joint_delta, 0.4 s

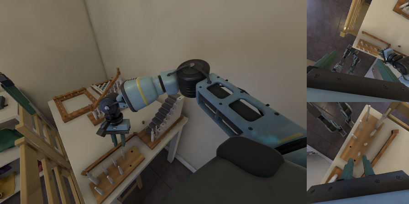R joints 123 14 -114 85 -62 70 89, 476 -31 159, -24 11 -97, 47 88 -2, 26. L joints 144 38 -88 99 -62 106 -86, 440 175 451, 0 0 -100, 47 -88 -1, 110. Torso joints 435. Base. Head -29 38. Camera 173 -42 609, 69 -39 -62, -49 -87 0

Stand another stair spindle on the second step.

R496501498502496494501500 B500500500
